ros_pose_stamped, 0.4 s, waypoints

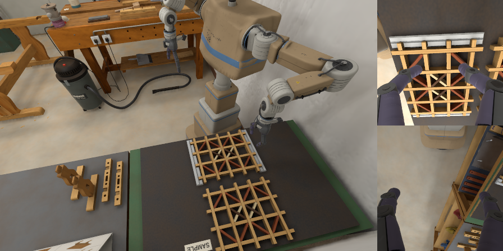R 345 -24 339, 0 0 -100, 0 100 0, 126, tips 0 -74 146, 0 74 147. L 155 515 158, 1 0 -100, 26 96 0, 59, tips 0 38 146, 0 -38 147. Base. Camera 635 799 881, -24 -56 -79, -90 44 -4
right_pose: {position: {x: 0.3447, y: -0.0236, z: 0.3386}, orientation: {x: 0.000, y: -1.000, z: 0.001, w: 0.001}}
right_gripper: {position: 0.1261}
right_thumb: {thumb_x: 0.0000, thumb_y: -0.0744, thumb_z: 0.1461}
right_index: {index_x: 0.0000, index_y: 0.0737, index_z: 0.1467}
left_pose: {position: {x: 0.1547, y: 0.5150, z: 0.1582}, orientation: {x: 0.133, y: 0.991, z: -0.001, w: 0.003}}
left_gripper: {position: 0.0594}
left_thumb: {thumb_x: 0.0000, thumb_y: 0.0384, thumb_z: 0.1457}
left_index: {index_x: 0.0000, index_y: -0.0376, index_z: 0.1465}
base: {forward: 0.0000, left: 0.0000, turn_left: 0.000}

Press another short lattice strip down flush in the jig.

right_pose: {position: {x: 0.3450, y: -0.0234, z: 0.3386}, orientation: {x: 0.000, y: -1.000, z: 0.002, w: 0.001}}
right_index: {index_x: 0.0000, index_y: 0.0736, index_z: 0.1468}
left_pose: {position: {x: 0.1542, y: 0.5161, z: 0.1598}, orientation: {x: 0.133, y: 0.991, z: -0.001, w: 0.001}}
left_gripper: {position: 0.0599}
left_thumb: {thumb_x: 0.0000, thumb_y: 0.0386, thumb_z: 0.1457}
left_index: {index_x: 0.0000, index_y: -0.0380, index_z: 0.1466}
base: {forward: 0.0000, left: -0.0002, turn_left: 0.000}
